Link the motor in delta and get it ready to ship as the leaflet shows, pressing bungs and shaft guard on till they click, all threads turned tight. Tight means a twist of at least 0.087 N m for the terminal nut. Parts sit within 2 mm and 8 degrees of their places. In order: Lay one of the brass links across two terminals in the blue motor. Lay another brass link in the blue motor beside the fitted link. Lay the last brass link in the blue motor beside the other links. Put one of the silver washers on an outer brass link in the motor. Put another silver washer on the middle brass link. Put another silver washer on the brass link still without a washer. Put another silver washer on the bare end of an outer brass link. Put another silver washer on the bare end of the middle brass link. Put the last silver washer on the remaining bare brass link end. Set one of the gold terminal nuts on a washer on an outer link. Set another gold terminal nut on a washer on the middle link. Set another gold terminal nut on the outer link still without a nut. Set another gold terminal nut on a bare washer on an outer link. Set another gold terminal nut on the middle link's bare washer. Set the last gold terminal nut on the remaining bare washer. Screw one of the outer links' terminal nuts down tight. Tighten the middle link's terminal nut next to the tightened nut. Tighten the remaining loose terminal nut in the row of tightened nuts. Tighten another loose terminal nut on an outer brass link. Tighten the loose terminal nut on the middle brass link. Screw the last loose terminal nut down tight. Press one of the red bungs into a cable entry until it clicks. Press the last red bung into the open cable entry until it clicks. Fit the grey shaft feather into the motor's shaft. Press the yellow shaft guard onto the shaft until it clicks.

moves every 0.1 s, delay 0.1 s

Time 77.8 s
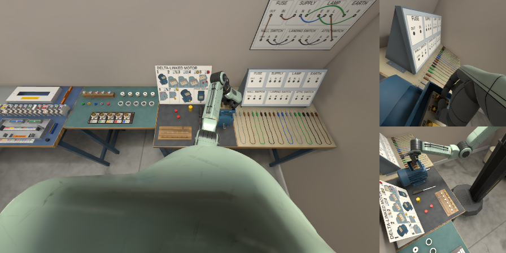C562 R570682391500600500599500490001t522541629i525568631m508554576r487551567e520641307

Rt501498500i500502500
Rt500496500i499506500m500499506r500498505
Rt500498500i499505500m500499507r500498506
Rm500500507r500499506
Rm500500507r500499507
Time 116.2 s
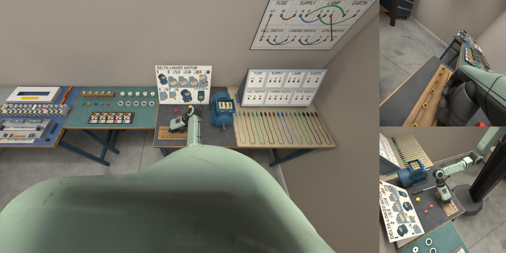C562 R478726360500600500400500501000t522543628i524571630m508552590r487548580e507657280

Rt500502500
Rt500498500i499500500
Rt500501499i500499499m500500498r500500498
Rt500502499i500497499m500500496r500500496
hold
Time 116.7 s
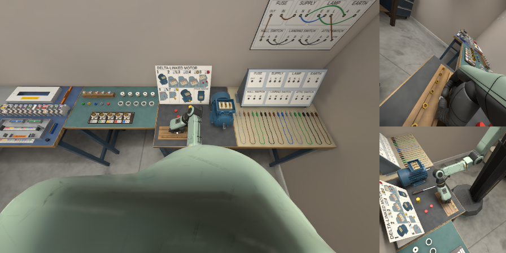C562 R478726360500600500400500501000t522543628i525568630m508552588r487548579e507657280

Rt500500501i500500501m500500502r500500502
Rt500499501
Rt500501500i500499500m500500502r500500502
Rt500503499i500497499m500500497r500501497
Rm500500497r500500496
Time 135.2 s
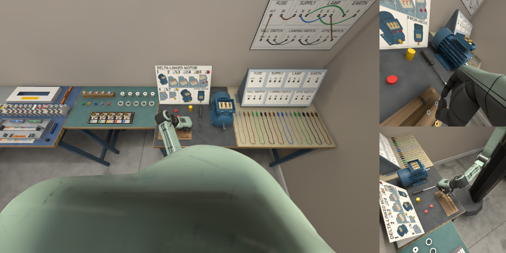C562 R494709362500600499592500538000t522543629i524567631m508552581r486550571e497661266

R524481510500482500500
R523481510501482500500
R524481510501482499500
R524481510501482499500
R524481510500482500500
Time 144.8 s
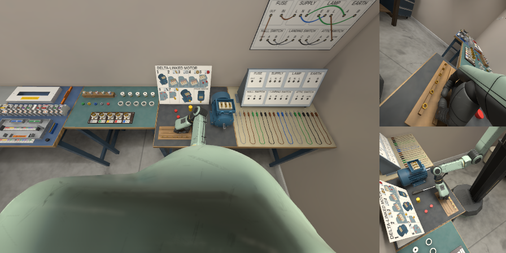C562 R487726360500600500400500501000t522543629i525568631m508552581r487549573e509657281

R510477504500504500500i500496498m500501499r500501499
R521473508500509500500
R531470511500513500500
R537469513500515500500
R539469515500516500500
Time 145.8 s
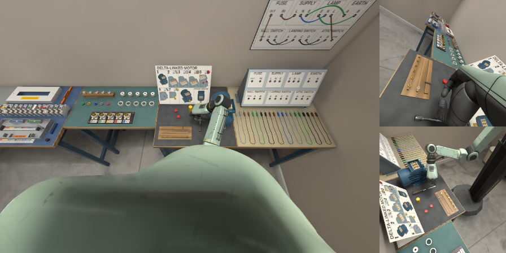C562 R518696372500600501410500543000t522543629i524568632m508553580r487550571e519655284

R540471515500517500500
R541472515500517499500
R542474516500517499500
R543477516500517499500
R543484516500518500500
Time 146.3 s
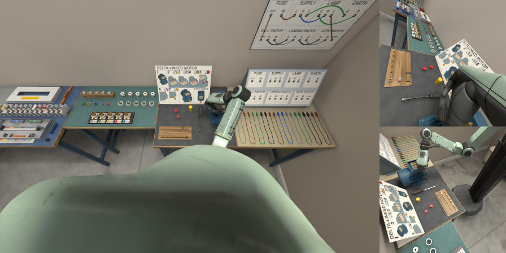C562 R540680380500600500428500570000t522543629i524568632m508553580r487550571e529650290

R542490516500518500500
R537496514501516499500
R531502511501513499500
R517509506500507499500
R506512503
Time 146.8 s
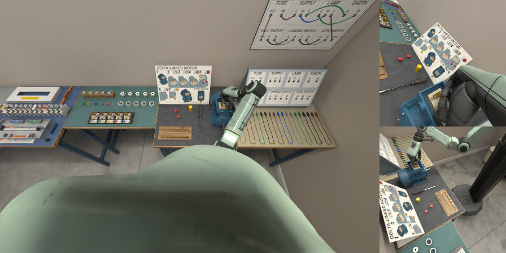C562 R562676388499600500453500588000t522543629i524568632m508553580r487550571e537645295

R500509500
R499503500501500499500
R499500500
hold
hold
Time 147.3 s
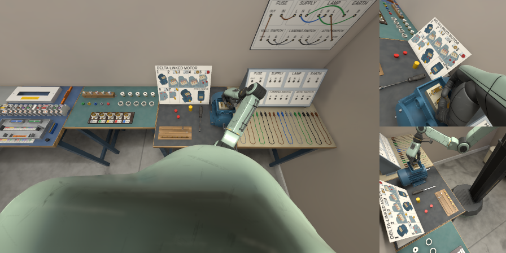C562 R563679389500600500455500589000t522543629i524568632m508553580r487550571e537645294

R499501500
R499502500t501503499i501496497
R499502499
R500502499
hold
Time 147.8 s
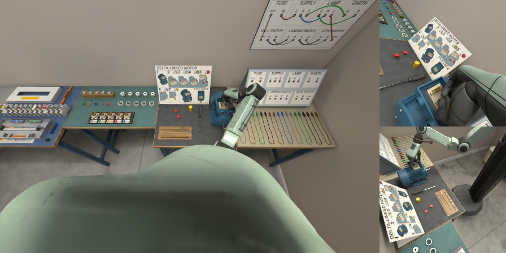C562 R563680388500600500455500589000t523543629i525568631m508553580r487550571e537646294

R500500500
hold
hold
R500499501
hold
hold
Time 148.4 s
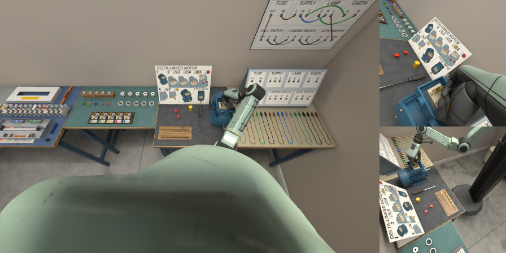C562 R563680389500600500455500589000t523542630i525567630m508553580r487550571e537646294

R500501500
hold
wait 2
Rt500502499i500498499
Rt500501500i500499500
Rt500499500i500501500
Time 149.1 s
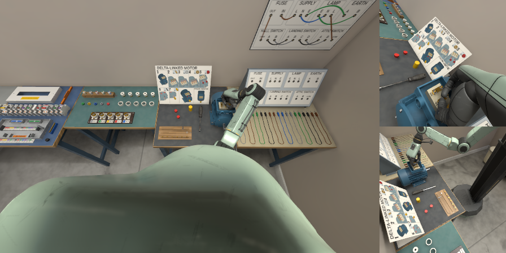C562 R563680389500600500455500589000t523542630i525567630m508553580r487550571e537646294

hold
Rt500498500i500502500
Rt500497500i499505500m500500503r500499504
Rt500498499r500499506
Rm500499506r500499506
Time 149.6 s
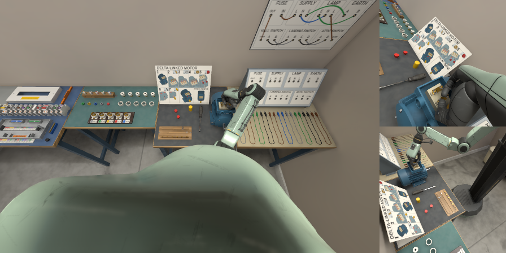C562 R563680389500600500455500589002t523540630i524570631m508553581r487550572e537646294

Rt500500499m500499506r500499505
hold
Rm500500503
Rr500500501
hold
hold
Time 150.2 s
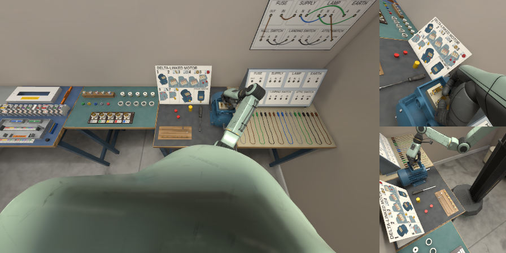C562 R563680389500600500455500589004t522540629i524573631m508552589r487548579e537646294

R499491499t500499500i500502500
R496482498500498500500
R483479493500492500500i500501500
R470482487500486500500
R464493484499482500500
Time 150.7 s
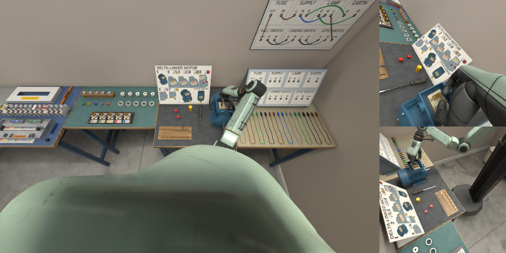C562 R558673386501600501448500585005t522539628i524575631m508552589r487548580e536645294

R462505483499481500500
R462517483499481501500
R462525483499481501500
R462531483500481501500
R462534483500481501500
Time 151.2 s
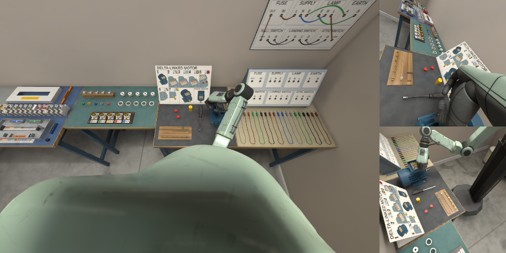C562 R537679377501600500421500561005t522539628i524575631m508552589r487548580e529650291

R463535484499482501500
R464536484499483500500
R464538484500483500500
R465538485500483501500
R465537485500483501500
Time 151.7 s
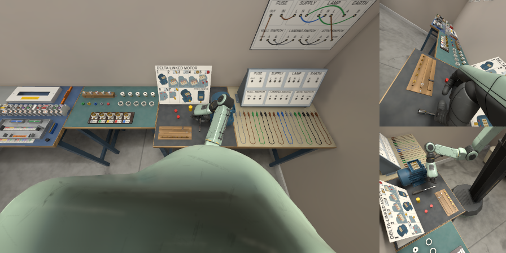C562 R517700368501600500405501531005t522539628i524575631m508552589r487548580e520655284

R466537485500483500500
R468535485500484500500
R472531487500486501500
R481525492500491501500
R490518497500496500500
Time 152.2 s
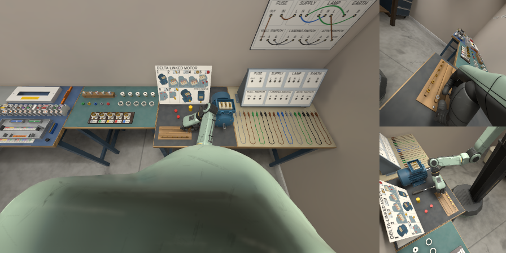C562 R500719361500600500400500502005t522539628i524575631m508552589r487548580e514657281

R496509499
hold
hold
hold
R497504500
R494508500
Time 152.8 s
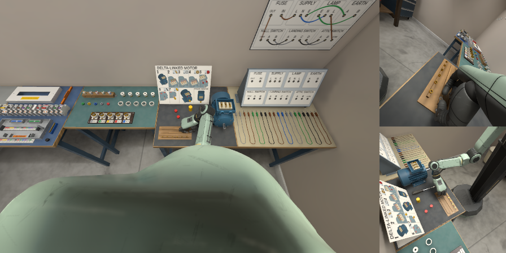C562 R498722360500600500400500500005t522539628i524575631m508552589r487548580e513657282

R495508500
R497506500
hold
R500501500
hold
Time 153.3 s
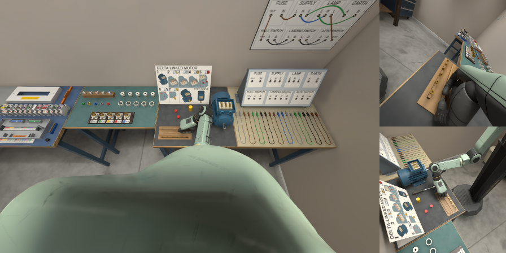C562 R496726360500600500400500500005t522539628i524575631m508552589r487548580e512657282

hold
Rt500502500i500498500
Rt500505500i501495500
hold
Ri501495500
Rt500502500i500495500
Rt500502500i500495500
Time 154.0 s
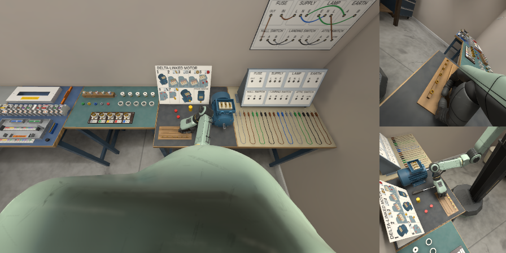C562 R496726360500600500400500500000t522543629i525569631m508552589r487548580e512657282

Rt500500499i500499499
Rt500502498i500498498m500500497r500500497
Rm500500496r500500496
Rt500504499i500497499
Rt500503499m500500496r500500497
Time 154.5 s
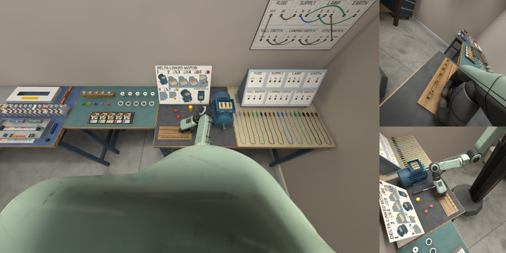C562 R496726360500600500400500500000t522543629i524568631m508552587r487548577e512657282

Rr500501497
hold
R500499500
R500493500
R502484500500501500500
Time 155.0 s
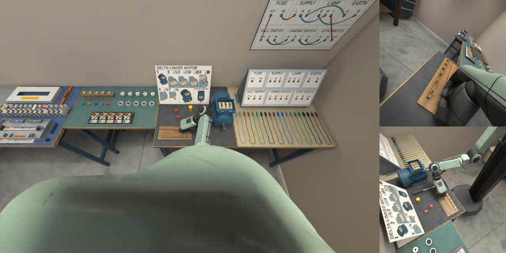C562 R496726360500600500400500500000t522543629i524568631m508552583r487549573e512657282

R510476503500505500500
R520470508500508500500
R530467512500512500500
R536465514500515500500
R537465514500516500500
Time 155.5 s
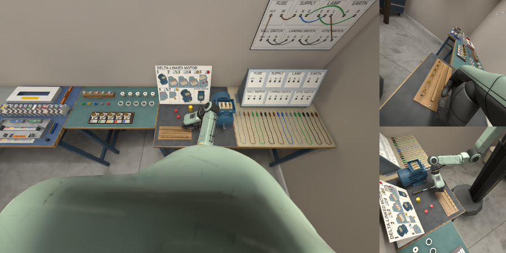C562 R504712363500600500401500513000t522543629i524568631m508552583r487549573e515657281

R537465514500516500500m500501499
R537465514500516500500t500504498r500500499
R537466515500516500500i501496498m500500498
R538466515499516500500r500501498
R539467515499516499500
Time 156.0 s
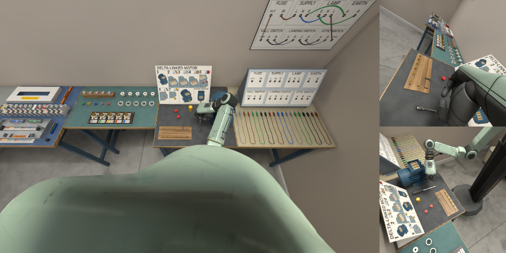C562 R525692371500600501409499542000t522543629i524568631m508553582r487549573e523654285

R540468515500517499500t500503499i500497499
R540469515500517500500m500500501r500500501
R541472516500517500500
R542477516500518499500i501497498
R543488516500518499500
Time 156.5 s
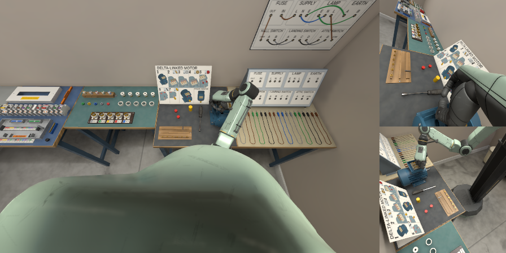C562 R547675380499600500428500569000t522543629i524568632m508552581r487550572e533648293

R542498516501518499500
R538508514501516499500
R530514512500513499500
R517516507500508499500
R505515502t500504498
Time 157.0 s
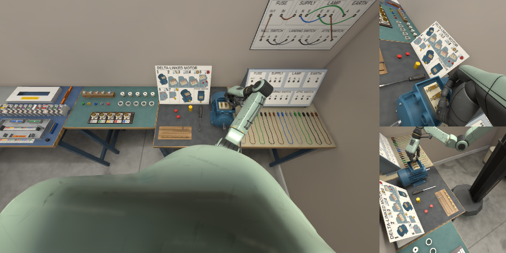C562 R569675388500600499453500588000t522543629i525568631m508552582r487550572e541642296

R500510500m500500499r500500499
Rt500503499
Rm500501500r500499500
Rm500500501
R499501500t501503498r500500501
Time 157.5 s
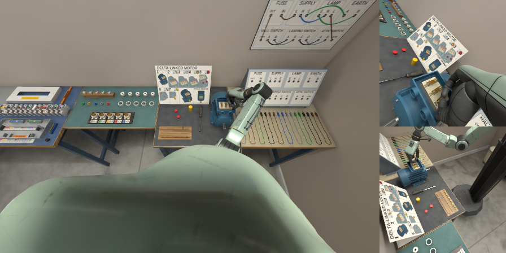C562 R570679388500600500455500589000t522543629i525568631m508553581r487550572e541643296

hold
R499502500
R499502500
hold
R500501500
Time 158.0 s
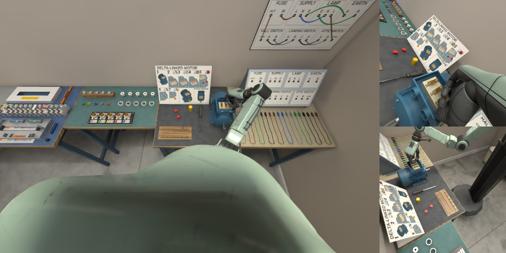C562 R570680388500600500455500589000t522543629i525568631m508552582r487550573e541643295

hold
R500500500
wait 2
R500499500
R501499500
hold
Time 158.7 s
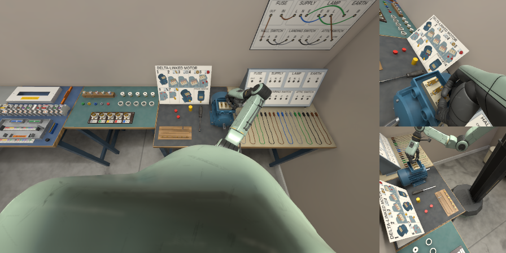C562 R570680388500600500455500589000t522543629i525568631m508552582r487550573e541643295

R500501500
hold
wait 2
Rt500502499i500499499
Rt499500500i500499500
Rt500499500i500501500
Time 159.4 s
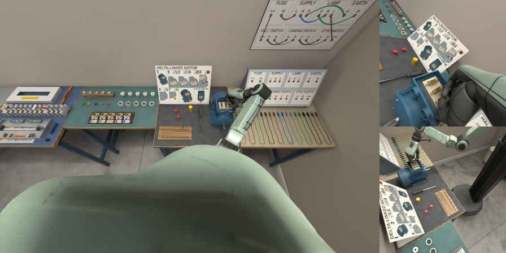C562 R570680388500600500455500589000t522543629i525568631m508552582r487550573e541643295

hold
Rt501498500i500502500
Rt500497500i499505500m500500504r500499503
Rt500498500i499504500m500500506r500499505
Rm500500506r500499505
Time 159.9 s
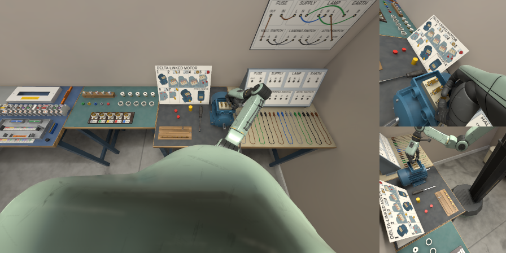C562 R570680388500600500455500589001t523541629i525570631m508552583r487550573e541643295

Rm500500503r500499504
Rm500500502
hold
hold
R500494500
R500487500
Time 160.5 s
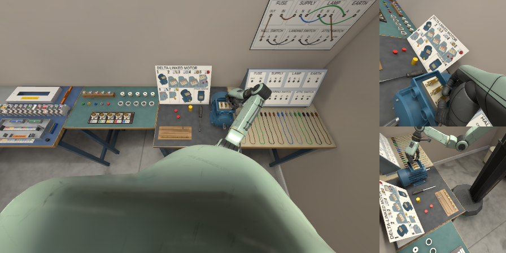C562 R570680388500600500455500589004t522540629i524573631m508552589r487548579e541643295

R500485500
R500488500
R500494500
R500498500
hold
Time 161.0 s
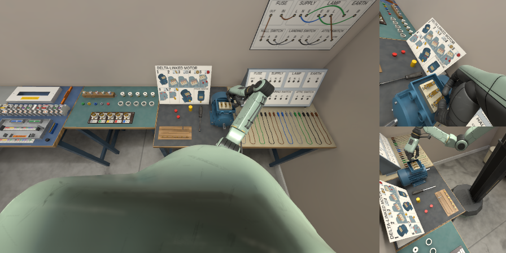C562 R570674389500600500455500589004t522540629i524573631m508552589r487548579e542642296

hold
Rt500499501i499502502
Rt500492509i497512512
Rt500474519i496531519
Rt500457518i496543514
Rt498459509i499536504
Ri501518499
